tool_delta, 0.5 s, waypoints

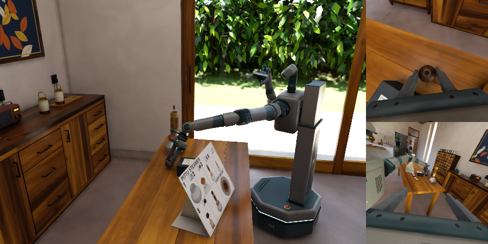R 628 514 2476, -62 26 -74, -78 -12 62, 128. L -95 848 1616, -48 86 -19, -37 0 93, 57. Base. Camera 890, 0 34 94, 100 1 0

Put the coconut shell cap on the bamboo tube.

R500500500500500500500 L571545321493499513490 B500500500
